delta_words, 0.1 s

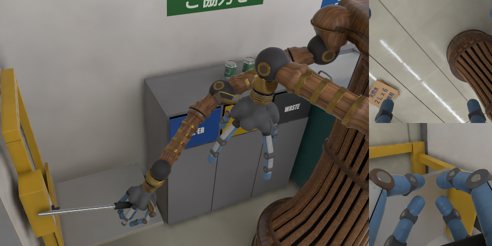R -205 1239 896, -50 83 -24, -82 -37 43, 30, tips 0 -25 179, 25 0 179, 0 25 178, -25 0 179. L 193 681 748, -11 99 3, -48 -8 88, 195, tips 0 110 179, 110 0 179, 0 -110 179, -110 0 179. Camera 1951, 2 62 78, 100 -3 0

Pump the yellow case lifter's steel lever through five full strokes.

R left 5 down 10 near 2 tipaway 0 open 1t500500499i500500500m500500500r500500500 L left 3 down 2 near 1 tipaway 0
